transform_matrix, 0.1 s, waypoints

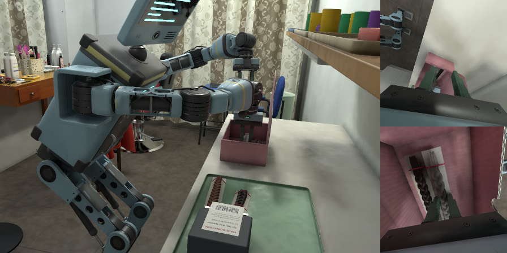R 569 77 38, 1 -1 -100, -100 0 -1, 20. L 538 317 217, 12 -32 -94, 97 25 3, 40. Base. Camera 604 -1159 484, -20 93 -31, 97 22 4
right matrix: 0.002 -1.000 0.005 0.569 -1.000 -0.002 -0.009 0.077 0.009 -0.005 -1.000 0.038; gripper: 0.020
left matrix: -0.225 0.968 0.115 0.538 0.915 0.250 -0.316 0.317 -0.335 0.034 -0.942 0.217; gripper: 0.040
base: 0.000 0.000 0.000

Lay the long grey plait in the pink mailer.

right matrix: 0.002 -1.000 0.007 0.569 -1.000 -0.002 -0.008 0.077 0.008 -0.007 -1.000 0.025; gripper: 0.015
left matrix: -0.225 0.968 0.115 0.538 0.915 0.250 -0.316 0.317 -0.335 0.034 -0.942 0.218
base: 0.001 0.000 0.000
